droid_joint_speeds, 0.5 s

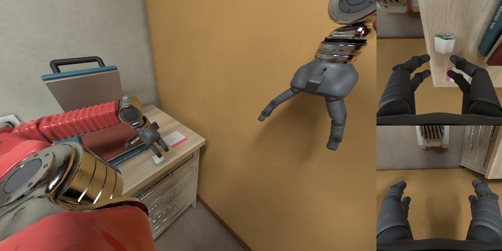R joints 102 -3 -66 72 93 -115 -12, 463 85 1227, 0 0 -100, 0 100 0, 126, tips 18 -74 147, 18 74 147, -18 74 147, -18 -74 147. L joints 111 121 -109 141 76 -78 -71, 274 467 990, 31 -2 -95, 5 100 0, 39, tips 19 28 148, 18 -26 148, -18 -26 148, -18 26 148. Torso joints 479. Camera 83 65 1419, 55 60 -58, 74 -67 0

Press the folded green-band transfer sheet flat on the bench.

[0.00, 0.00, 0.00, 0.01, 0.00, 0.00, 0.00, 0.00, 0.000, 0.000, 0.000, 0.000, 0.000, 0.000, 0.000, 0.000, 0.000, 0.000, 0.000, 0.000, 0.14, -0.34, 0.21, 0.02, 0.24, -0.24, 0.33, 0.52, 0.000, -0.003, 0.000, 0.000, 0.000, 0.000, 0.000, 0.000, 0.000, 0.000, 0.000, 0.000, 0.002]
